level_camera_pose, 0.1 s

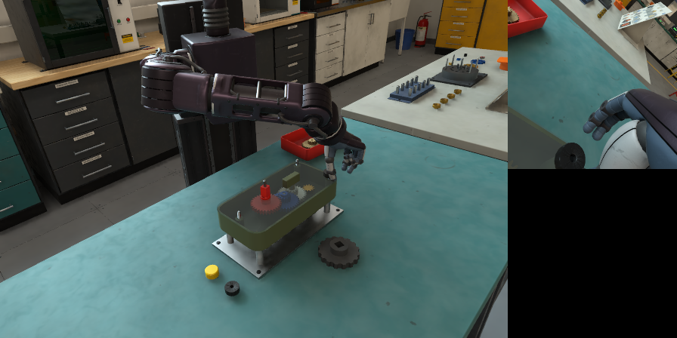R 159 407 666, 0 100 -1, 80 0 60, 35, tips 7 15 104, 20 62 105, 5 63 105, -9 34 55, -19 34 49. Camera 518, -3 51 86, 100 6 0
R540602416500600499580500560035t500500500i500500500m500500500r500500500l500500500

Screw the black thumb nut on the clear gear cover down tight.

R536602419500600500580500560036t505500500i501502500m500499500r500500499
